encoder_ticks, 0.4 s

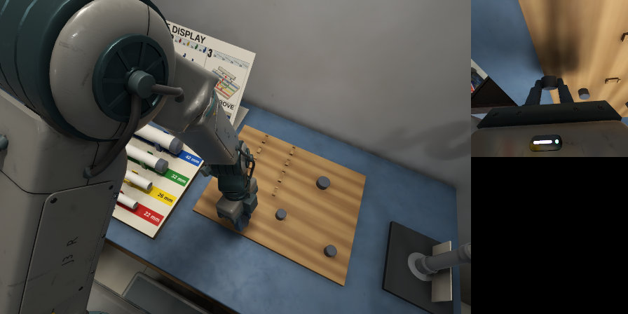R joints 0 35 -10 123 -28 30 -67, 443 -132 858, -12 -31 -94, 99 -12 -9, 31. Torso joints 535. Base. Camera 209 -158 1493, 53 17 -83, 43 -90 9
2050,2445,1935,3448,1731,2389,1283,31,535,0,0,2048

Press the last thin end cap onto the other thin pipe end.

2227,2423,2140,3453,1909,2417,1102,0,535,0,0,2048
